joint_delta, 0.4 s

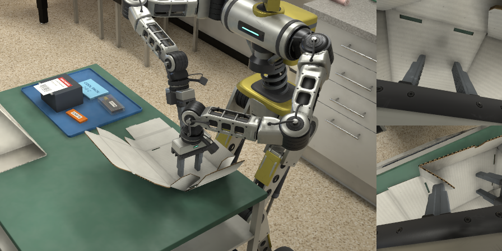R joints 93 32 -111 120 78 -52 98, 354 -21 73, 8 35 -94, 11 93 35, 0. L joints 62 32 -76 95 67 -88 -36, 442 117 15, 0 -3 -100, 99 -10 0, 52. Torso joints 398. Base. Camera 1344 1138 1093, -55 -63 -56, -77 63 4

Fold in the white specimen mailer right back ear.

R501711502494619615235500 L488500495487494518490501 B500500500
